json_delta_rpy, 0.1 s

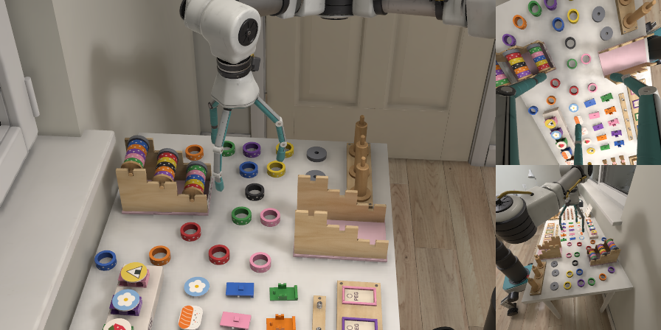R 582 -196 216, 0 0 -100, -45 89 0, 146, tips 0 -80 200, 69 40 200, -69 40 200. Base. Camera 712 891 1115, -10 -76 -64, -99 15 -2

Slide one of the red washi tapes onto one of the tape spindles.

{"arm": {"position": {"x": 1.2, "y": -0.8, "z": -1.9}, "rotation": {"roll": -0.3, "pitch": 0.4, "yaw": 0.6}, "grip": 0.73, "thumb": {"thumb_x": 0.0, "thumb_y": 3.4, "thumb_z": 0.1}, "index": {"index_x": -3.2, "index_y": -1.8, "index_z": 0.0}, "middle": {"middle_x": 3.2, "middle_y": -1.8, "middle_z": 0.0}}}
